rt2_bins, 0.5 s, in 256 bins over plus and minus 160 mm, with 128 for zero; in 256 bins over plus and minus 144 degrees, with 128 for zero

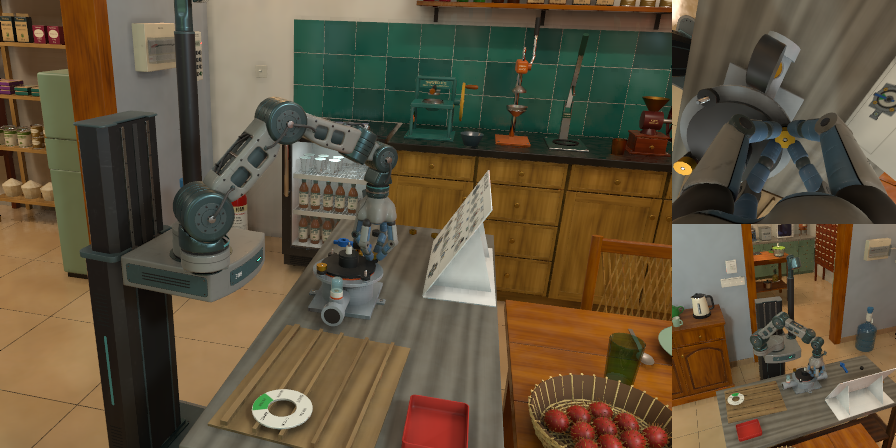R 463 196 116, -1 -1 -100, 97 -23 0, 18, tips 0 -18 157, 20 0 156, 0 20 157, -18 0 156. Base. Camera 815 -1187 705, -30 89 -34, 94 33 3

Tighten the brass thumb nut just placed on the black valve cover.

0 128 128 128 128 128 73 249 128 128 128 128 128 128 129 127 127 129 128 127 128 128 128
